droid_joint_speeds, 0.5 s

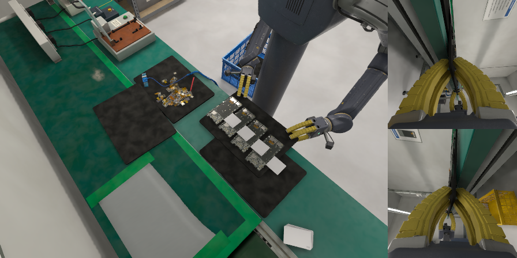R joints -41 10 -25 109 146 -29 127, 215 10 759, 75 67 -1, -2 0 -100, 3. L joints -54 2 14 107 -48 54 -65, 180 272 758, 95 -30 -2, 2 0 100, 3. Camera 696 434 1608, -22 -43 -88, -84 54 -6

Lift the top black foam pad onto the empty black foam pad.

[-0.03, 0.09, -0.08, 0.23, -0.11, 0.22, 0.02, 1.00, -0.10, 0.02, 0.01, 0.23, 0.01, -0.14, 0.13, 1.00]
